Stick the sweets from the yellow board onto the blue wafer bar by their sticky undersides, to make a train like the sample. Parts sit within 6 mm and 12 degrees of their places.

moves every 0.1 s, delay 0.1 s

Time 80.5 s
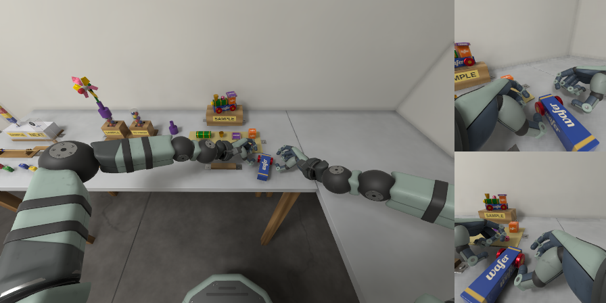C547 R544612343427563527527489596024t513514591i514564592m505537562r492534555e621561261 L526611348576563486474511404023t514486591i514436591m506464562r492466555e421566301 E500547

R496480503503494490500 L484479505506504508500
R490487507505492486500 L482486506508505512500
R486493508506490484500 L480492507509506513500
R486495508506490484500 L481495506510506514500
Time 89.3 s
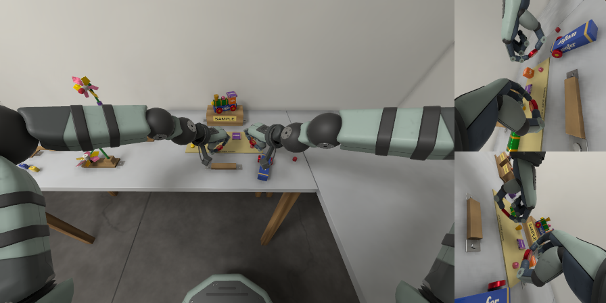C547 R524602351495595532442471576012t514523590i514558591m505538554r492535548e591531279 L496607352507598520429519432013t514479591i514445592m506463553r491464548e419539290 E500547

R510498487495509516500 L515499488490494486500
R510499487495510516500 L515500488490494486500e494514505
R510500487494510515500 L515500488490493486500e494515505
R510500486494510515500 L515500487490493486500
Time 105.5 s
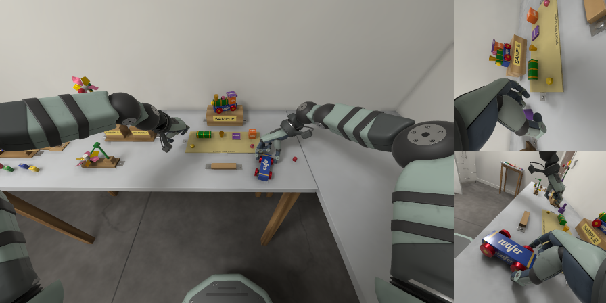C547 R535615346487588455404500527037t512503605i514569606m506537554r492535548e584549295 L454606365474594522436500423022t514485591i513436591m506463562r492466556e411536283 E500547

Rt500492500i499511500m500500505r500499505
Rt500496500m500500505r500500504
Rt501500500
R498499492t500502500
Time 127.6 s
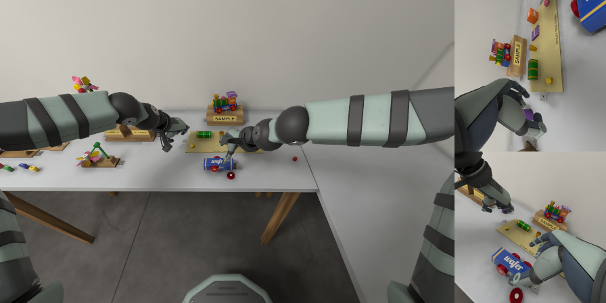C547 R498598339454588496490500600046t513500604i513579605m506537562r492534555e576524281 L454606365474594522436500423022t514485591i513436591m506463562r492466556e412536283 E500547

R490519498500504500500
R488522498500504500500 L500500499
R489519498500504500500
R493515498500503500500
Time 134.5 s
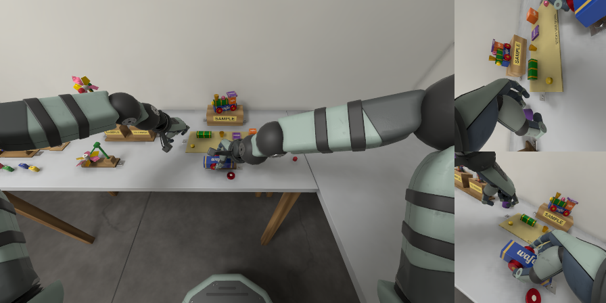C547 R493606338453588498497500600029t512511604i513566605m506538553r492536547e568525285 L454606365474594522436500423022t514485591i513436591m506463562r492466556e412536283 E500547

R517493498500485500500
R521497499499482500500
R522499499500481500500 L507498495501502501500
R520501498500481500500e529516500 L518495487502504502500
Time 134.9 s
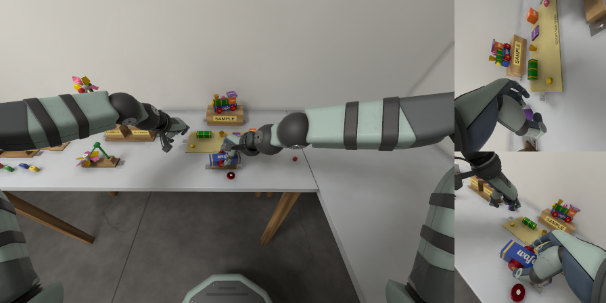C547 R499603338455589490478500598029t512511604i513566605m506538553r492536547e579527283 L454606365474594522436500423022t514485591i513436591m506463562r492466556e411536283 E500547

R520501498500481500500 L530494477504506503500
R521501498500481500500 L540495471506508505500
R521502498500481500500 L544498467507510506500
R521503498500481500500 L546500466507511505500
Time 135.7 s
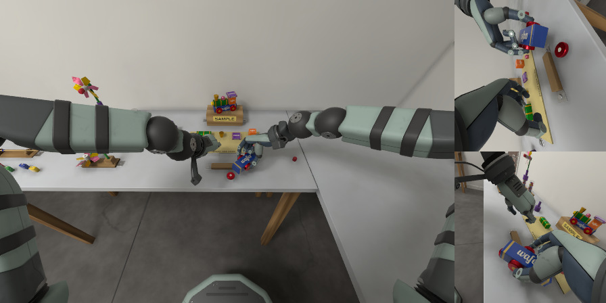C547 R517605336467588467430500571029t512511604i513566605m506538553r492536547e593537282 L485606344470585543419501441022t514485591i513436591m506463562r492466556e426527283 E500547

R518504498500481500500 L536507473506508504500e539494504
R517504498500481500500 L526506480504506503500e531498503
R517506498500482499500 L517505487502504502500e521500502
R518507498500483499500 L509503492e513501502
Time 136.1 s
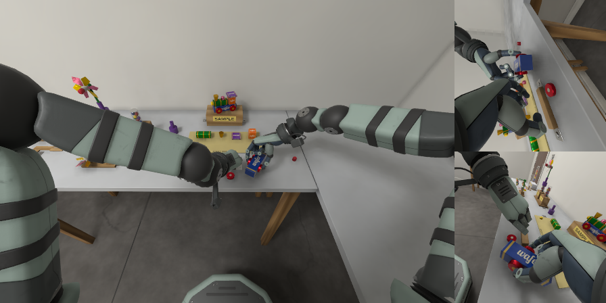C547 R525607335477588459413499549029t512511604i513566605m506538553r492536547e592540285 L500608333471580553413500451022t514485591i513436591m506463562r492466556e441524284 E500547

R516507498500486500500 L505502495501501500500
R512506498500489500500
R507504498500493499500
R503501499500496499500
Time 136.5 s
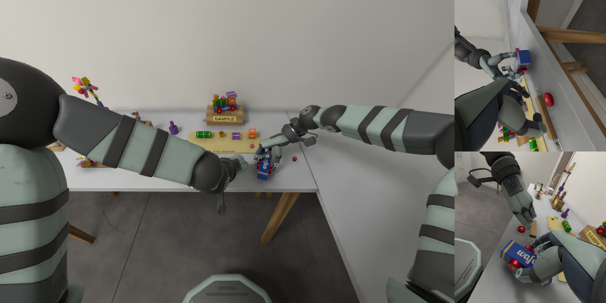C547 R533610335486588455404500529029t512511604i513566605m506538553r492536547e590542288 L503610331471579554412500453022t514485591i513436591m506463562r492466556e446524285 E500547

R501500499
hold
L499499499
hold
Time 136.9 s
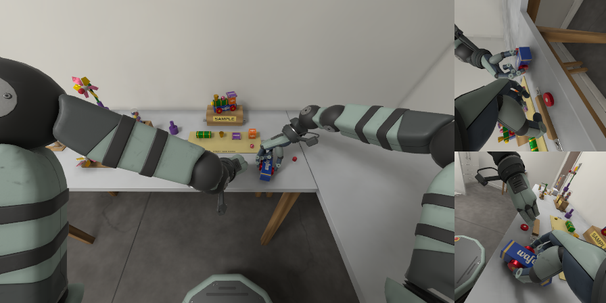C547 R534611335488588455403500526029t512511604i513566605m506538553r492536547e589542288 L503610331471579554412500453022t514485591i513436591m506463562r492466556e446524285 E500547

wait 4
R498499499 L499499499
hold
R499499499
hold
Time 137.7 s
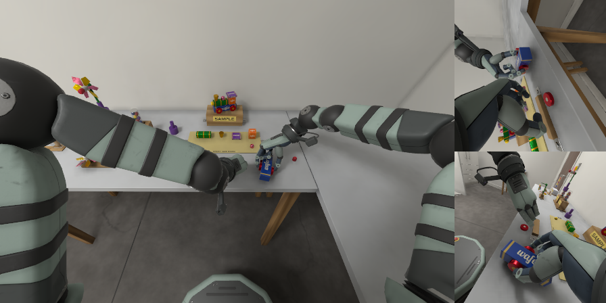C547 R534611335488588455403500526029t512511604i513566605m506538553r492536547e589542289 L503610331471579554412500453022t514485591i513436591m506463562r492466556e445524284 E500547

Rt501517497
hold
hold
Rt500517497
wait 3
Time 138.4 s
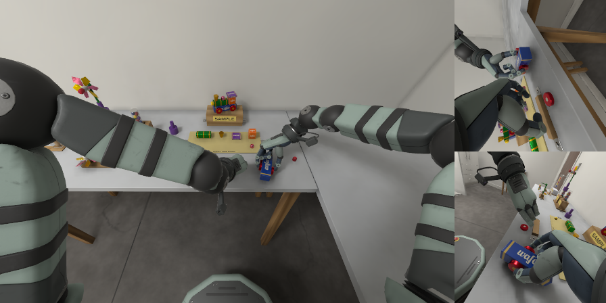C547 R534611335488588455403500526029t512511604i513566605m506538553r492536547e589542289 L503610331471579554412500453022t514485591i513436591m506463562r492466556e445524284 E500547

Rt502517498
hold
hold
hold
hold
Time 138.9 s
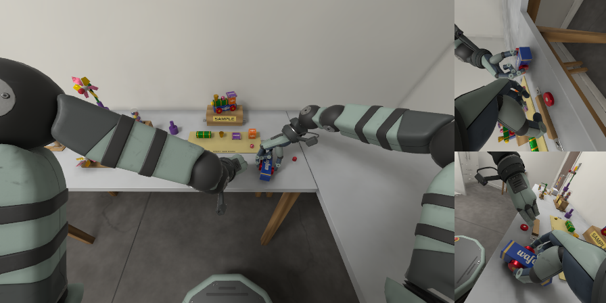C547 R534611335488588455403500526029t512511604i513566605m506538553r492536547e589542289 L503610331471579554412500453022t514485591i513436591m506463562r492466556e445524284 E500547

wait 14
R499501499 L500508498
R499503499 L500516496
R499505499 L501517496
R499505499 L501512498
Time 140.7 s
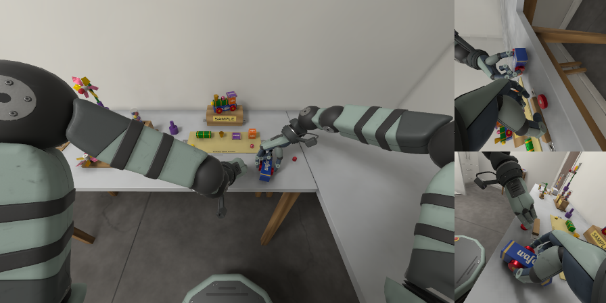C547 R534612335488588455403500526029t512511604i513566605m506538553r492536547e589542289 L504614330471579554412500453022t514485591i513436591m506463562r492466556e447525286 E500547

R498505499 L500509498
R498503499 L499507498
R499501499 L499505498
L499504499
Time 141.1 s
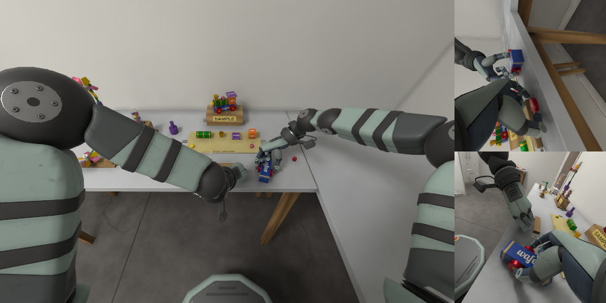C547 R533614335488588455403500526029t512511604i513566605m506538553r492536547e589543290 L504618330471579554412500453022t514485591i513436591m506463562r492466556e450527288 E500547

hold
hold
L499501499
Li500501500
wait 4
Ri502484498
Rt501515498i501488499
Rt500505501i500499502m500499502r500500501
Rt500491501i500511501m500500505r500499504
R499501499t500486500i500518499m500501506r500498505 Lt501500500
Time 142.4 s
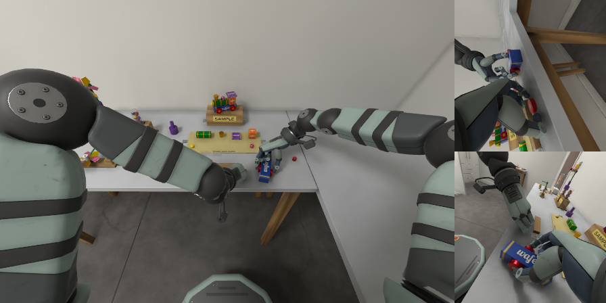C547 R533614335488588455403500526029t513511605i513567606m506538553r492536547e589543290 L504619330471579554412500453022t513485590i513436591m506463562r492466556e450528289 E500547

Rt500481498i500519497m500500505r500498506
Rt500486498i500513497m499500504r500499503 L499501499i500501501
Rm499499503r500500503
Rt500497499m500499503r500500503
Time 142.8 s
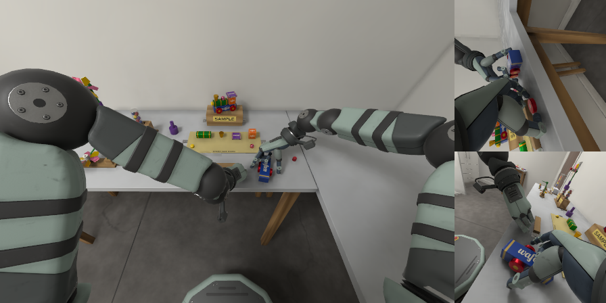C547 R533614335488588455403500526057t513493604i513587604m505537560r492533553e589543290 L504619330471579554412500453022t513485590i513436591m506463562r492466556e450528289 E500547

R499500499500499500500r500500503
Rt500502501i500498501r500501503 Li500501500
R499500499500500500500t500507501i500491500r500501501 L499501499500500501500t500497500i500504500
Rt500510498i500488496 Lt501495500i501505500
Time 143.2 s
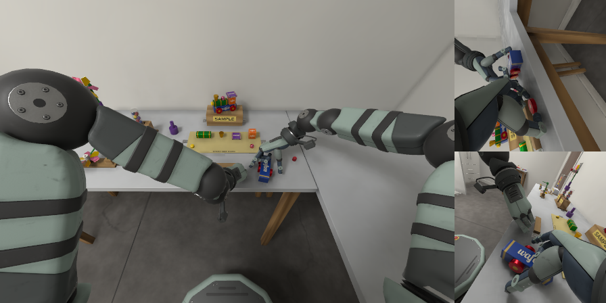C547 R533614335488589455403500525060t513490603i513589604m505536563r492533556e589543290 L504618330471579554412501453022t514485590i513437592m506463562r492466556e450528289 E500547

Rt500512492i500487490r500500499 Li501505500
Rt500511488i500490488 Lt500497500i500505500
Rt500510489i500491492 Lt500498500i501505500
Ri500497496 Lt500498500i501505500
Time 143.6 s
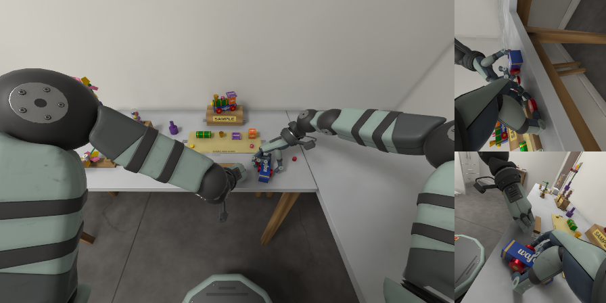C547 R533614335488589455403500526037t513505597i513571595m505536563r492534556e589543290 L504618330471579555412500453015t514481590i514441592m506463562r492466556e450528288 E500547

Rt500504497i500497499 Lt500497500i500505500
Rt500503499i500497500 Lt500500499i500501500
Ri500499499 Lt501497498i501504498m500500498r500500498
Rt501505499i501496499m500500499r500500499 L498502499t501493497i502507496m500500497
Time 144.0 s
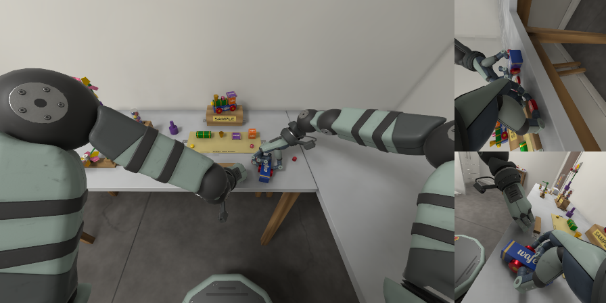C547 R533614335488589455403500526028t513511591i513567592m505536563r492534555e589543290 L504618330471579555412500453013t514480591i514444592m506463562r492466556e450528289 E500547

Rt501509499i501493498m500500497r500500497 L498501499t501492498i502508497r500500497
Rt501511498i501491498 L498500499t500492498i501510497m500500497
R499494499m500500497r500500498 L499498499r500500498
R499486499i501490498m500500497r500500498 L499495499m500500497r500500498
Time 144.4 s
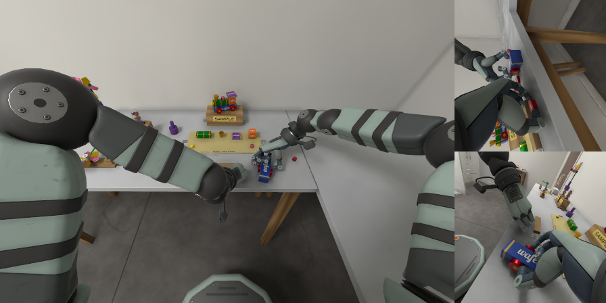C547 R533614335488589455403500526027t513512591i513567591m505536560r492534553e589543290 L504618330471579555412500453012t514479590i515444591m506463559r492466553e450528288 E500547

R500481499500502500500r500500498 L498489499i502508496r500500498
R502481499500506500500t500494501i499505502m500500504r500500503 L497482499500500499500t500495498i501505498m500500497r500500498
R502486499499511501500r500500504 L495481500498498496500t500496498r500500498
R501493499499516502500 L491485501495495491500r500499498
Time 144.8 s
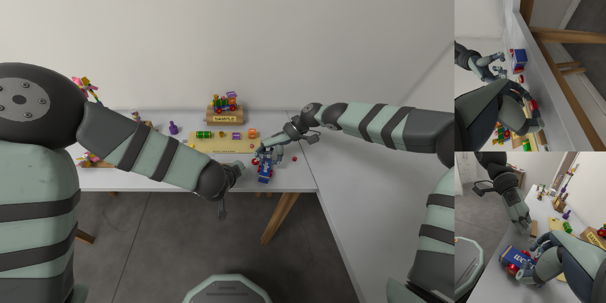C547 R534608335486588456404500529015t514520589i514559590m505536559r492534552e590540287 L503614330471579554412500453012t514479591i515445592m506463556r492466550e448525286 E500547

R501497499499518502500 L487490502493493486500m500499499
R502498499499520501500 L482493503492492484500
R501499499499520501500 L482495503492492485500e458513501
R501499499500520502500 L484496503492491485500
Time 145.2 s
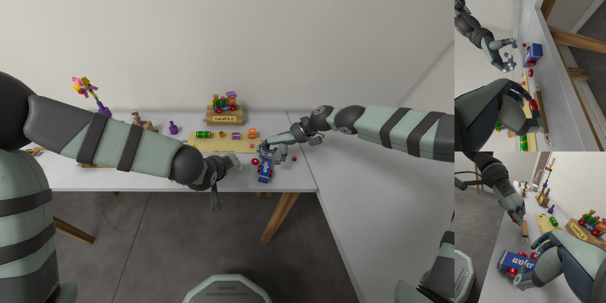C547 R534606335473587459415498553024t514514591i513564592m505536563r492534555e598540281 L499610331481588544417510444012t514479591i515444592m506463554r492465549e434526285 E500547

R502499499500519502500 L486497503491491484500
R503500499499519502500 L486497503491492484500
R502500498499519502500 L486497502492492484500
R501500498499519502500 L485498502492491485500
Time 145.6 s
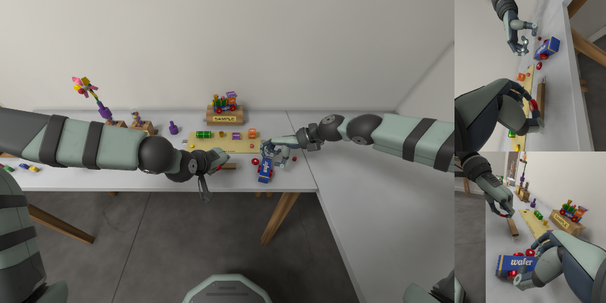C547 R535606335460586468434497575024t514514591i513565592m505536563r492534555e604540274 L493608332497595531429520433012t514479591i515444592m506462554r492465549e418531284 E500547

R502499498499520501500 L484498503492491485500
R502500499499520501500e510504489 L484498503492492484500
R502500498499519502500 L484499503492492484500
R502500498499519502500 L484499503492492485500
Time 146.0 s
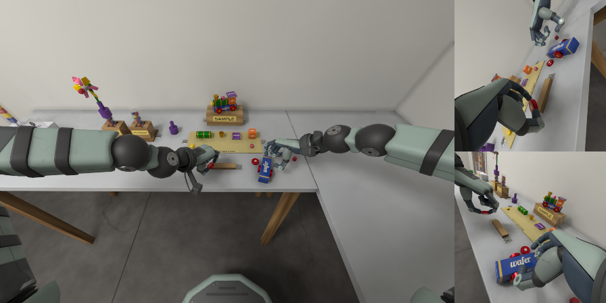C547 R535606335450584480458497591024t514514591i513565592m505536563r492534555e609542268 L487608334516596521444526422012t514479591i515444592m506462554r492465549e405538280 E500547

R502499499499520502500 L484499503492491485500
R501500498499520501500 L484500503492491484500
R501500498500519501500 L484500502492492484500
R501500498500519502500 L484500502492492484500
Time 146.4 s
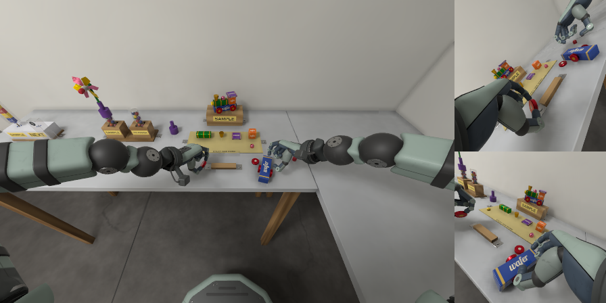C547 R536606336444583494486498599024t514514591i513565592m505536563r492534555e611541265 L481608335536592513460527412012t514479591i515444592m506462554r492465549e395547275 E500547

R501500498499519502500 L485501502492491485500
R501500498499517501500 L486501502492491485500
R501499499500514501500 L486501502492492484500
R501499499500510501500 L484502503492492484500
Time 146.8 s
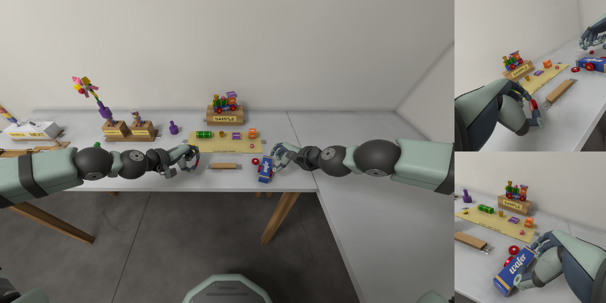C547 R537606336443582508513499599024t514514591i513565592m505536563r492534555e609538265 L475608336555583508478524405012t514479591i515444592m506462554r492465549e387554269 E500547

R500500499499506501500 L484503503492492485500
R500500499499504500500 L486504502492492486500
R500500499500503500500 L489504501494494489500
L492503500496496492500
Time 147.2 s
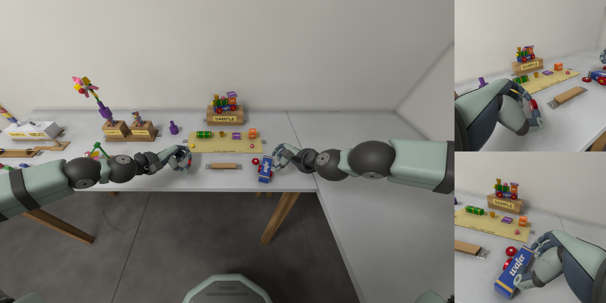C547 R537606336443581514524500597024t514514591i513565592m505536563r492534555e607535266 L469609337572569506494515401012t514479591i515444592m506462554r492465549e382561263 E500547

L495502500497497495500
L497501500498498497500
hold
hold
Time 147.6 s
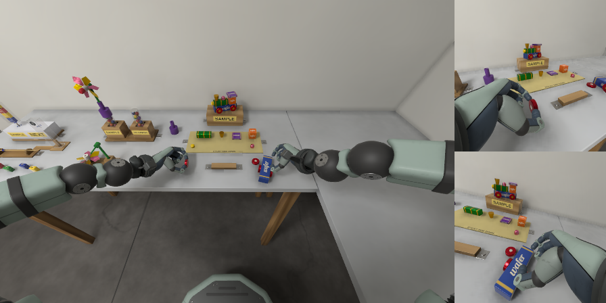C547 R537606336443581515526500597024t514514591i513565592m505536563r492534555e607535266 L467610338577563506500511401012t514479591i515444592m506462554r492465549e381564261 E500547

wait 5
R501499499 L501499499
hold
R501500499 L501499499
R501500499
hold
hold
R500499499 L503503500
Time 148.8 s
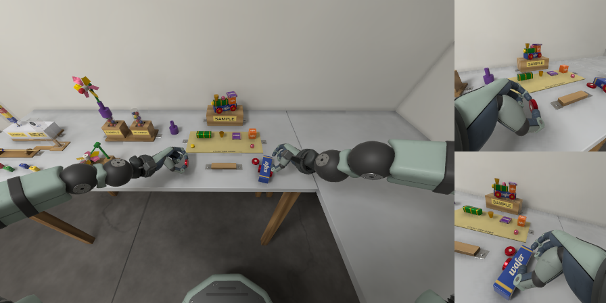C547 R537606336443581515526500597024t514514591i513565592m505536563r492534555e607535266 L467610338577563506500510401012t514479591i515444592m506462554r492465549e381564261 E500547

L508508500
L509510501
L506508500
L503506499
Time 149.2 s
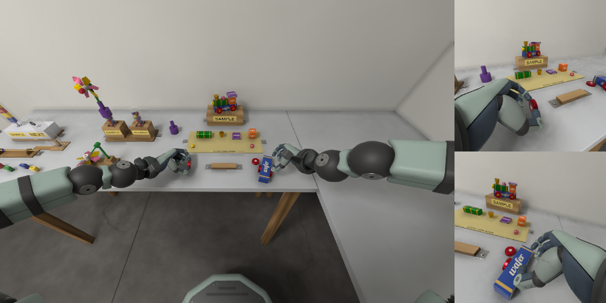C547 R537606336443581515526500597024t514514591i513565592m505536563r492534555e607535266 L469613338577563506500510401012t514479591i515444592m506462554r492465549e382564264 E500547

L501506499
L500504499
hold
hold
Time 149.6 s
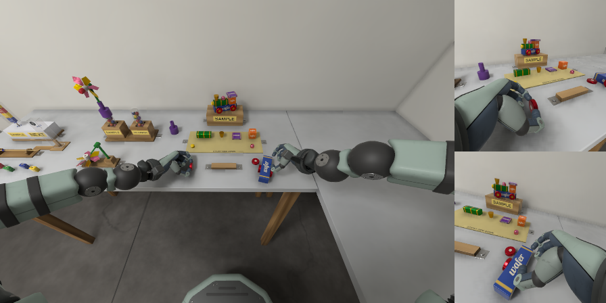C547 R537606336443581515526500597024t514514591i513565592m505536563r492534555e607535266 L470615338577563506500511401012t514479591i515444592m506462554r492465549e383565266 E500547

hold
L500501499
hold
hold
L500501499t500498499i500502499
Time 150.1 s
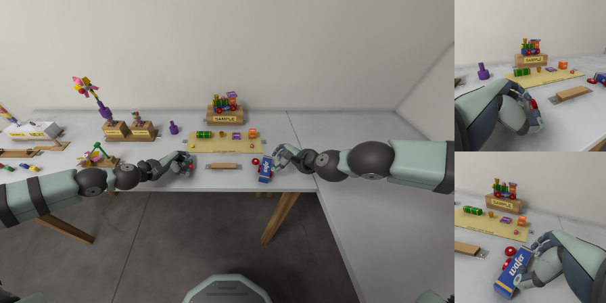C547 R537606336443581515526500597024t514514591i513565592m505536563r492534555e607535266 L470615339577563507500511401012t515479591i515444592m506462554r492465549e383565266 E500547

Lt499500500i500501500
Lt500501500i500499500
hold
Lt500502500i500499500
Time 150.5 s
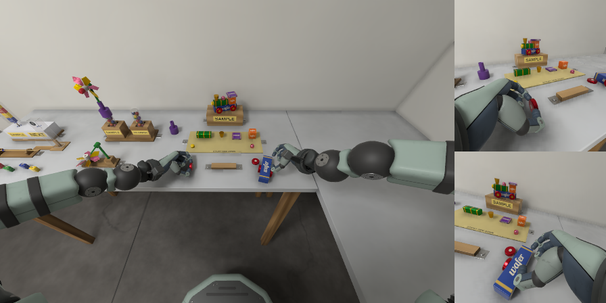C547 R537606336443581515526500597024t514514591i513565592m505536563r492534555e607535266 L470615339577563507500511401013t515479591i514444592m506462554r492465549e383565266 E500547

Li500499500
Lt499505500i499494500
Lt499506500i499491499m500501504r500501503
Lt499504500i499494499m500500505r500501505
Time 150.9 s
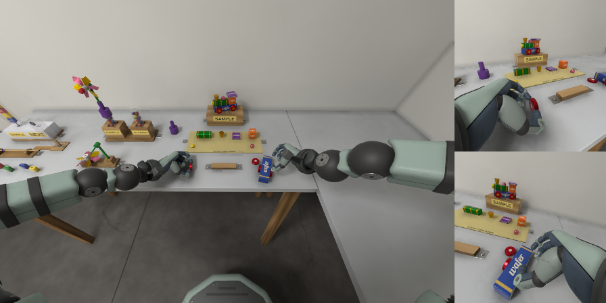C547 R537606336443581515526500597024t514514591i513565592m505536563r492534555e607535266 L470616338577563506500510401017t515482591i514441592m506462554r492465549e383565266 E500547

Lm500500505
L500495499i500501500m500500505r500500504e499503499
L500488499
L504481500
